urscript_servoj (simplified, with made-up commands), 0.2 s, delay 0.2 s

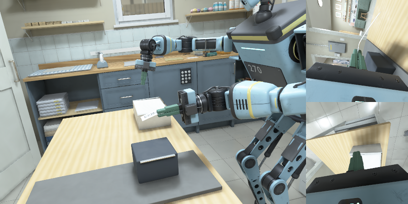R joints 119 45 -84 80 -91 77 -55, 648 -276 951, 27 18 -95, -96 2 -27, 0. L joints 100 52 -90 111 -17 -60 6, 663 243 959, 100 -1 -9, -9 5 -100, 0. Torso joints 383. Base. Camera 795 912 1220, -15 -94 -31, -98 19 -9
right: servoj([2.0738, 0.7821, -1.4660, 1.3944, -1.5904, 1.3461, -0.9616])
right: rq_move(255)
left: servoj([1.7397, 0.9027, -1.5784, 1.9440, -0.2930, -1.0507, 0.1034])
left: rq_move(255)
set_torso([0.383])
set_base([0.000, 0.000, 0.0000])

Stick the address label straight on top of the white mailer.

right: servoj([2.0771, 0.7829, -1.4648, 1.3960, -1.5902, 1.3480, -0.9609])
left: servoj([1.7308, 0.6407, -1.6056, 1.9266, -0.3079, -1.2906, 0.0330])
set_torso([0.381])
set_base([0.000, 0.000, 0.0001])
